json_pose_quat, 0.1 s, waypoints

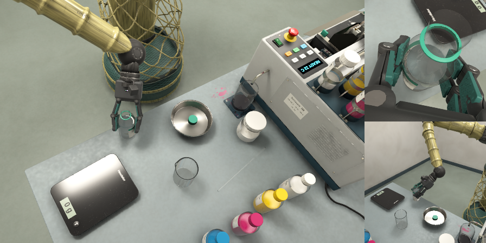R 730 -465 70, 62 -45 -65, -58 -81 0, 57. Camera 1110 -607 848, -34 35 -87, 54 83 12
{"arm": {"position": [0.730, -0.465, 0.070], "rotation": [0.129, 0.864, -0.276, 0.401], "gripper": 0.057}}

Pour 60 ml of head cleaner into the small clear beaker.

{"arm": {"rotation": [0.128, 0.865, -0.274, 0.401], "gripper": 0.047}}
